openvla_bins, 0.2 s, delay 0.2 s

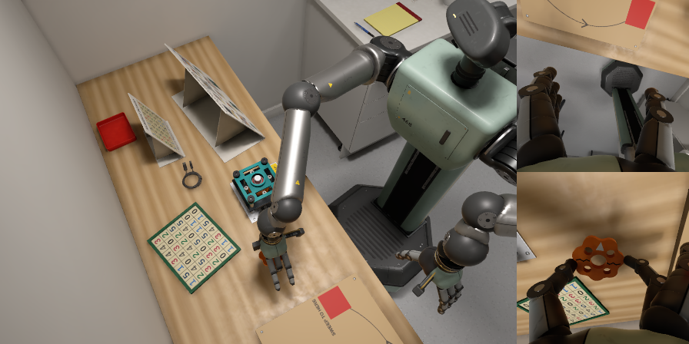R 43 257 1185, 3 54 84, 35 78 -52, 70, tips 0 -49 145, 23 103 128, 0 39 146, -23 104 128. L 403 260 930, 3 51 86, -60 -67 42, 126, tips 0 76 145, 23 -74 147, 0 -74 147, -23 -74 147. Base. Camera 1222, -4 -51 -86

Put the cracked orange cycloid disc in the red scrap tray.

112 96 122 127 123 124 111 128 128 128 128 128 128 128 128 128 128 128 128 128 128 128 128 128 128 255 128 128 128 128 128 128 128 128 128 128 128 128 128 128 128
